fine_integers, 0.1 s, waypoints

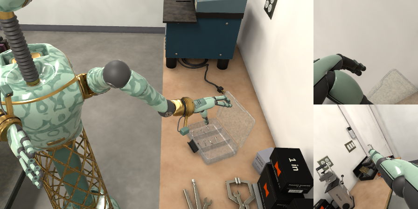R 365 12 396, 38 89 -24, 92 -39 1, 23, tips 47 87 63, 22 118 85, 3 128 86. L 324 525 227, 11 64 -76, -12 -75 -65, 81, tips 13 10 103, 18 -89 104, 3 -90 105. Camera 781 41 856, -64 35 -68, 47 88 0
36494,1151,39575,-17056,-11457,-13470,2338,4675,8715,6269,2214,11795,8470,316,12830,8626,32373,52479,22698,-24223,1987,-767,8060,1270,1030,10332,1783,-8903,10426,340,-8952,10525

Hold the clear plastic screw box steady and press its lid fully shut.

36523,1168,39576,-17049,-11454,-13478,2389,4617,8667,6269,2289,11970,8144,324,12798,8676,32962,52278,22641,-24066,2271,-923,8060,1270,1030,10332,1783,-8900,10427,340,-8949,10526
